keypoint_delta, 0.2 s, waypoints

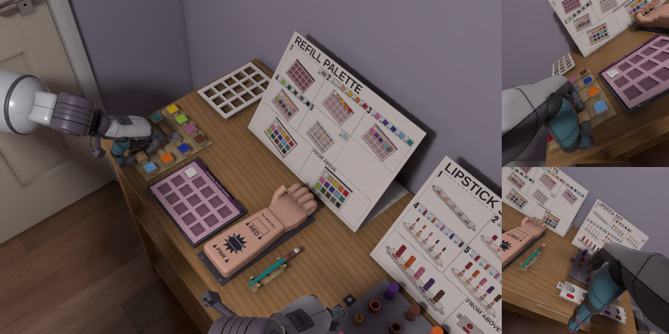R 79 902 286, 0 100 0, 83 0 55, 119, tips 21 -14 152, 30 130 154, 6 130 155. L -290 1068 815, 0 100 -1, -79 -1 -61, 17, tips 24 -32 133, 26 -84 136, 9 -54 93. Camera 1083, 0 81 59, 100 0 0

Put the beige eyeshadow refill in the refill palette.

R500500500 L499500499506501505499500500t500499500i500502499m500500500
